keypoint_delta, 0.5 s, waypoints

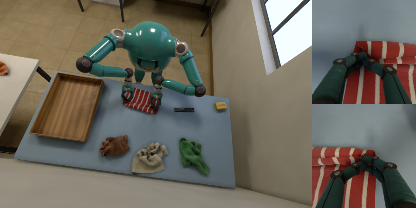R -129 1092 467, -7 79 -60, -98 4 17, 0, tips 0 -4 142, 12 6 145, -12 5 145. L 99 1094 417, -9 79 -61, -98 4 19, 0, tips 0 3 142, 12 -1 144, -12 -8 146. Base. Camera 1117, 9 92 38, 99 -10 0

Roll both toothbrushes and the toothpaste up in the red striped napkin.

R500501500498499499498499499t500513493i500489495m500490495 L504501500446503511554498490t500540504i500460503m500471501 B500500500
